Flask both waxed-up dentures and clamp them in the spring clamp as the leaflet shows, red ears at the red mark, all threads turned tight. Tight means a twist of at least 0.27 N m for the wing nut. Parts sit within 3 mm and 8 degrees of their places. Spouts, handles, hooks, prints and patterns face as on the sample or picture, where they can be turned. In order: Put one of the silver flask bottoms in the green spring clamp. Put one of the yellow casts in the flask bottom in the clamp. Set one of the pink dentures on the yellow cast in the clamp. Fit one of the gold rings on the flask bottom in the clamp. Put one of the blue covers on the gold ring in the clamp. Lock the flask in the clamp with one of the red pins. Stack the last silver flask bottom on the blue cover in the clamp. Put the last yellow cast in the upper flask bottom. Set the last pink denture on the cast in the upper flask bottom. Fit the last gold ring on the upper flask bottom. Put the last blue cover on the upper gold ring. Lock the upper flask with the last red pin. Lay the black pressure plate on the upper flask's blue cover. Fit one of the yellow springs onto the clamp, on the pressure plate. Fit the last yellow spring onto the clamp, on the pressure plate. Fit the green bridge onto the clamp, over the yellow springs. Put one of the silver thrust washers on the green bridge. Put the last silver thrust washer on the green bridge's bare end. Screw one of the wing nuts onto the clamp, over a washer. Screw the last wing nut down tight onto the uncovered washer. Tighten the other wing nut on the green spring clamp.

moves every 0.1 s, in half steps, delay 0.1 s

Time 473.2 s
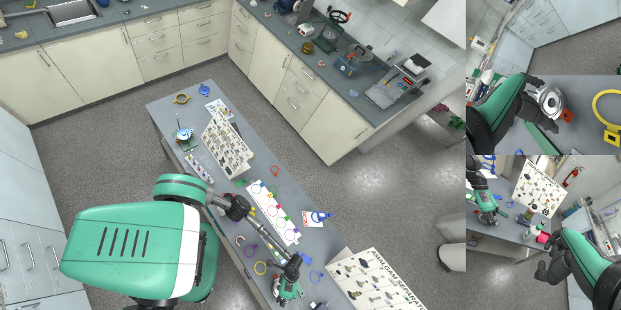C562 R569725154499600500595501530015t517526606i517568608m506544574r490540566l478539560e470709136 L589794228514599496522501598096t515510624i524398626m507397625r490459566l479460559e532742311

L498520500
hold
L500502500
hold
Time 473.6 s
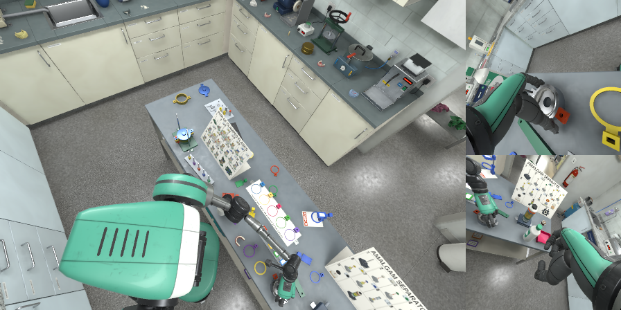C562 R569725154499600500595500530015t517526606i517568608m506544574r490540566l478539560e470709136 L589798228514599496522501598096t515510624i524398626m507397625r490459566l479460559e531743310

Lt500493501i500503500m500505500
Li500503500
Li500501499m500505500
Lt500499500i500494498m500505500
Lt500503500m500505500
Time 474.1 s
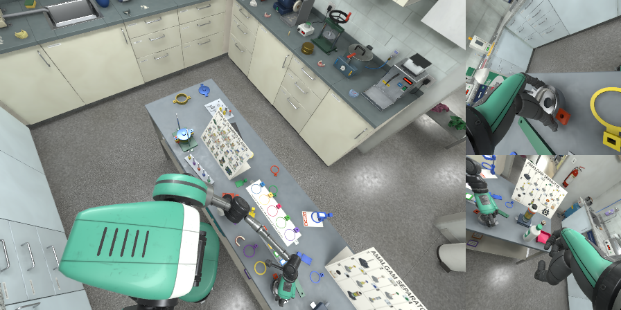C562 R569725154499600500595500530015t517526606i517568608m506544574r490540566l478539560e470709136 L589798228514599496522501598088t515505625i523403627m507403625r490459566l479460559e531743309

Lm500505500
Lm500505500
Lt500496501i500497499m500502500
Lt500486502i500501500m500505500r500500498l500500499
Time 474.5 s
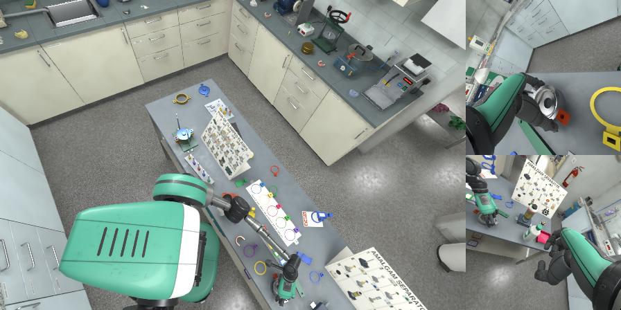C562 R569725154499600500595501530015t517526606i517568608m506544574r490540566l478539560e470709136 L589798228514599496522501598088t515508624i523401626m506408625r490459566l479460559e531743309

Lt501478503i500505502m500508500r500500497l500500497
Lt501479502i500506501m500510499
Lt500481501i500506501m500513499r500500497l501500498
Lm500514499r500500497l501499498
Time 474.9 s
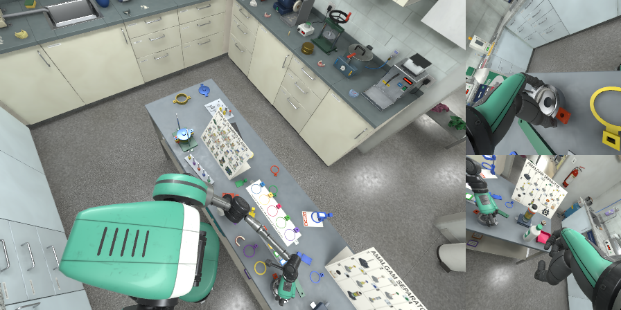C562 R569725154499600500595501530015t517526606i517568608m506544574r490540566l478539560e470709136 L589798228514599496522501598079t516500626i523405627m506407625r490459562l479460556e531743310

Ll501499498
Lr499500497l500500498
Ll500500498
Lr500499497l500500498
L500490500
L500472500r500499498l500499498
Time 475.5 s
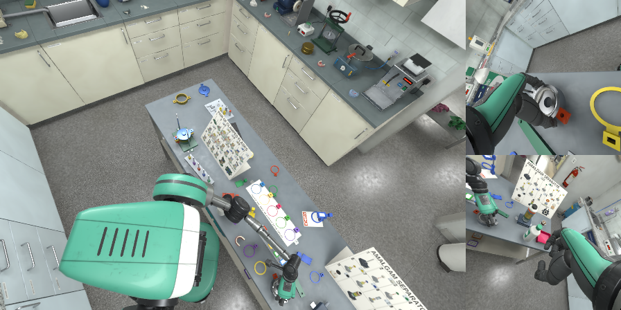C562 R569725154499600500595501530015t517526606i517568608m506544574r490540566l478539560e470709136 L589798228514599496522501598079t515500626i523405627m506407625r490459558l479460553e531743309

L500442500500498500500
L500414500
L498390500500498500500t499482501r500499499
L498374498500496500500
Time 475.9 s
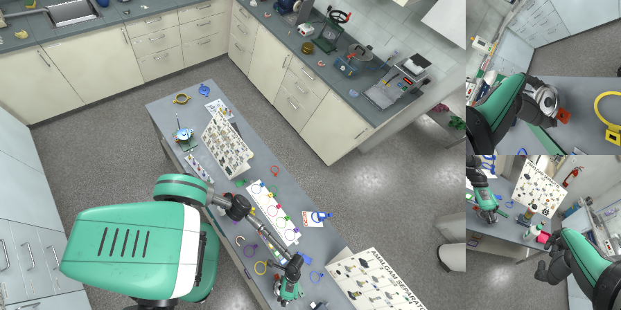C562 R569725154499600500595501530015t517526606i517568608m506544574r490540566l478539560e470709136 L589785228514599496521501598079t516500626i523405627m506407625r490459556l478459551e533740313

L494370494500496500500
L491370489500496500500e526454502
L485374485e524452496
L481380481500496500500e523452487
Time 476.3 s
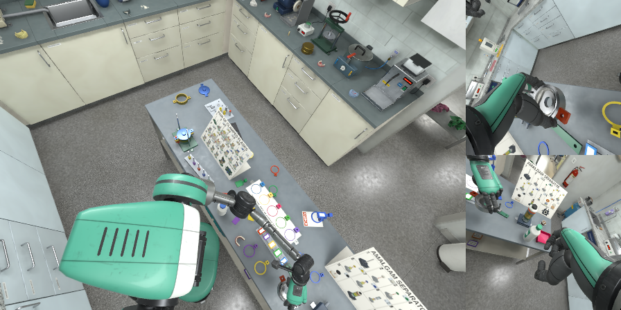C562 R569725154499600500595501530015t517526606i517568608m506544574r490540566l478539560e470709136 L588762227514599496519501598079t515500626i523405627m506407625r490458556l478459551e537734313

L479398481
L483414483500498502500
L487436487502498502500
L491456491
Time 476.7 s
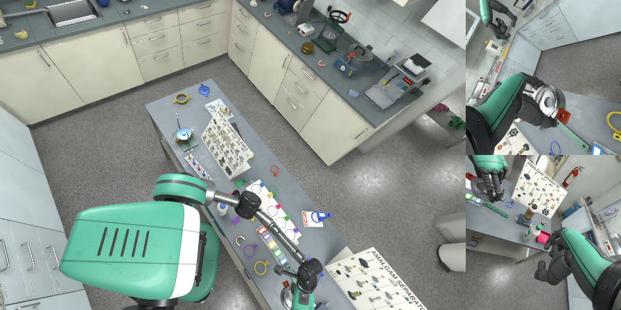C562 R569725154499600500595501530015t517526606i517568608m506544574r490540566l478539560e470709136 L585741223514599497517501599079t515500626i523405627m506407625r490458556l478459551e541725310

L494476496
L498488498
hold
hold
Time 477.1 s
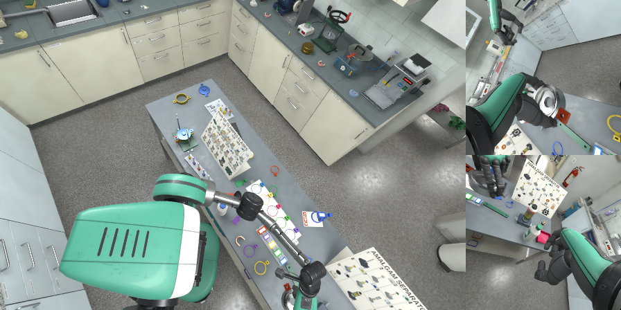C562 R569725154499600500595501530015t517526606i517568608m506544574r490540566l478539560e470709136 L583735222514599498516500599079t515500626i523405627m506407625r490458556l478459551e542722308

hold
B500501502
B499502510
B499504521
B498507532
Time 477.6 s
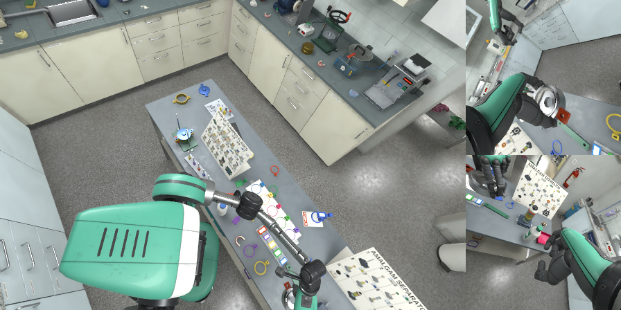C562 R572725158499600500594500533015t517526606i517568608m506544574r490540566l478539560e474709137 L584735226514599498513500599079t515500626i523405627m506407625r490458556l478459551e540722311

B497509542
B496511552
B496513561
B495514568
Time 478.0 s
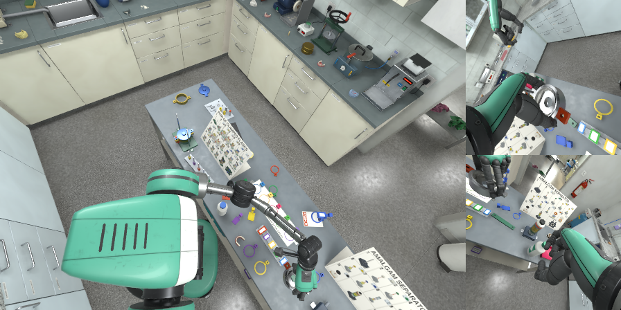C562 R585725179499600500589500546015t517526606i517568608m506544574r490540566l478539560e491709145 L588735248514599500499500600079t515500626i523405627m506407625r490458556l478459551e532722327

B494515574
B494516579
B494517582
Lt498483501r499499500 B494517584
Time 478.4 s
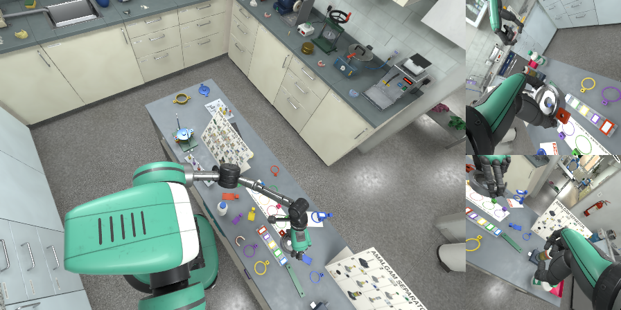C562 R597725210499600500578501562015t517526606i517568608m506544574r490540566l478539560e508709156 L587735278513599503480500598079t515500626i523405627m506407625r490458556l478459551e519722342

B494517584
B494517582
B494516578
B495515573
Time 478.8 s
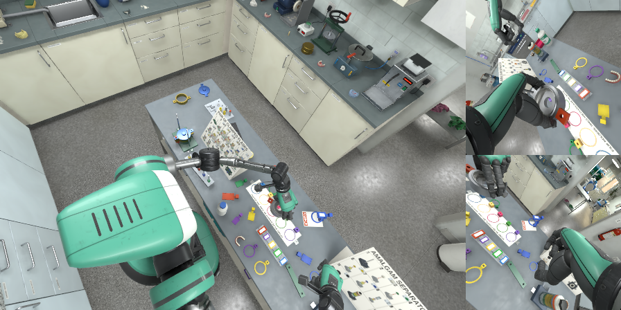C562 R604725251499600500561501579015t517526606i517568608m506544574r490540566l478539560e531709177 L578735315512599506457500590079t514500626i523405627m506407625r490457556l478459551e497722361

B496514567
Lt501483501i499504501 B496513559
B496511551
B497508541
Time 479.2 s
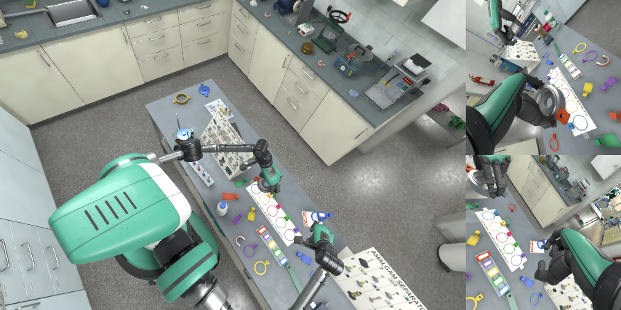C562 R602725284499600499546501589015t517526606i517568608m506544574r490540566l478539560e545709199 L564735341511599508441500581079t514500626i523405627m506407625r490457556l478459551e475722372

B498506531
B499504519
B500502509
B501501507
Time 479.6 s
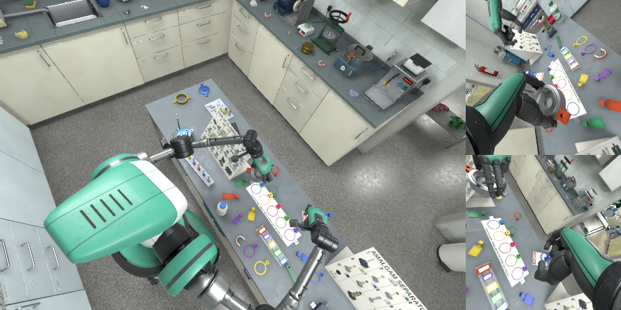C562 R599725297500600499538501592015t517526606i517568608m506544574r490540566l478539560e550709210 L557735351511599509435500576079t515501625i523405627m506408626r490457556l478459551e464722375

B502502514
B503505526
B504507537
B505509547
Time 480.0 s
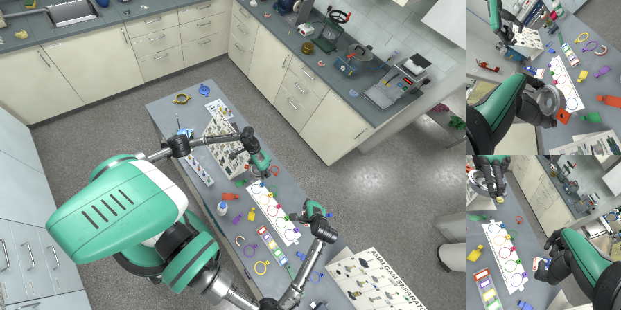C562 R599725306499600500533500594015t517526606i517568608m506544574r490540566l478539560e553709215 L554735358510599510431500572079t515501625i523405627m506408626r490457556l478459551e461722377

B507511556
B508512565
B508513572
B508514577
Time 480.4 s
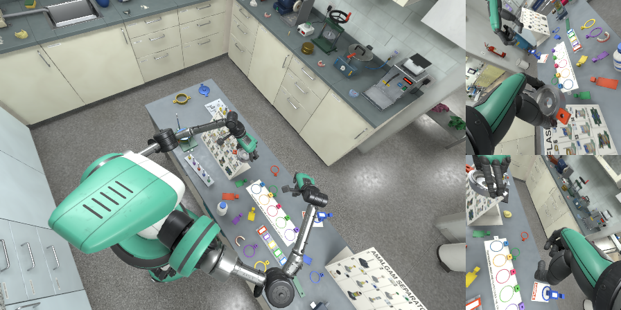C562 R592725337499600500517500599015t517526606i517568608m506544574r490540566l478539560e561709237 L539735381508599511420500560079t515501625i523405627m506408626r490457556l478459551e445722383

B509515580
L496496500500500498500 B509516583
B509516584
B509516583
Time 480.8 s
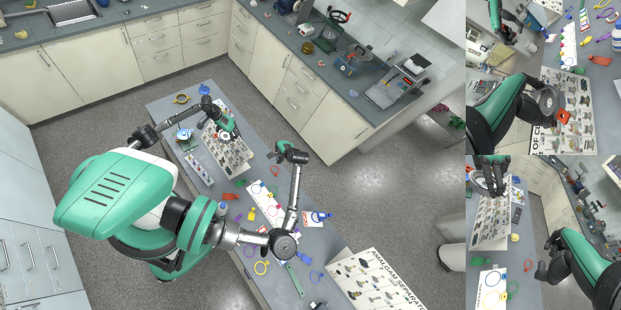C562 R571725381500600499491501600015t517526606i517568608m506544574r490540566l478539560e567709281 L508735409506599513407501537079t515501625i523405627m506408626r490457556l478459551e414722387

B509515580
B508514576
B508513571
B507512564
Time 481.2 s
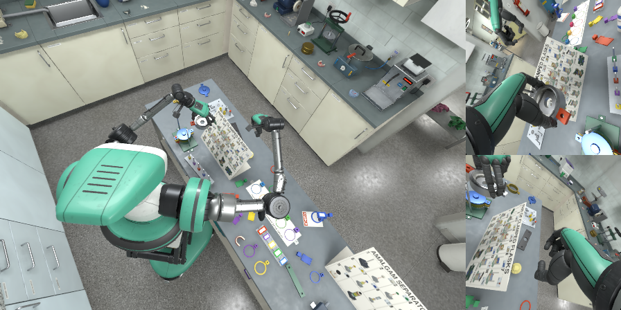C562 R545725413500600499469501595015t517526606i517568608m506544574r490540566l478539560e564709314 L477735427503599514401501515079t515501625i523405627m506408626r490457556l478459551e391722384

L500496496 B507510556
B505508547
B504507537
B503505526
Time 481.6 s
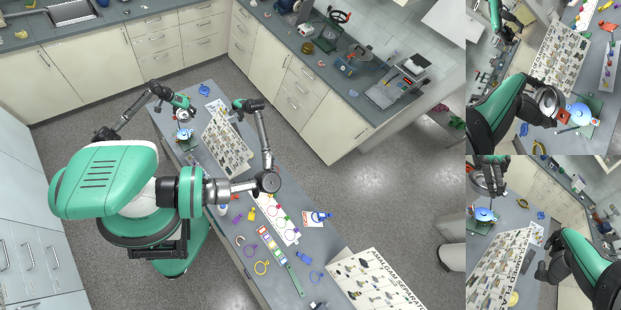C562 R525725429500600499456501590015t517526606i517568608m506544574r490540566l478539560e558709334 L456735434501599514400501501079t515501625i523405627m506408626r490457556l478459551e376723379

B502503514
hold
hold
hold
